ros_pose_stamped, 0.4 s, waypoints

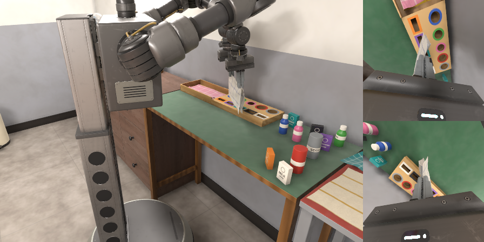R 505 24 188, 13 -2 -99, -98 16 -13, 2. L 532 190 190, 13 -2 -99, 98 -16 13, 2. Base. Camera 18 -961 547, 20 87 -44, 97 -23 -2
right_pose: {position: {x: 0.5046, y: 0.0236, z: 0.1882}, orientation: {x: -0.648, y: 0.759, z: -0.052, w: 0.042}}
right_gripper: {position: 0.0020}
left_pose: {position: {x: 0.5315, y: 0.1895, z: 0.1901}, orientation: {x: 0.759, y: 0.647, z: 0.043, w: 0.051}}
left_gripper: {position: 0.0022}
base: {forward: 0.0000, left: 0.0000, turn_left: 0.000}

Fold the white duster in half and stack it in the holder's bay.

right_pose: {position: {x: 0.5048, y: 0.0221, z: 0.1882}, orientation: {x: -0.647, y: 0.759, z: -0.051, w: 0.043}}
right_gripper: {position: 0.0000}
left_pose: {position: {x: 0.5316, y: 0.1886, z: 0.1897}, orientation: {x: 0.759, y: 0.647, z: 0.047, w: 0.051}}
left_gripper: {position: 0.0036}
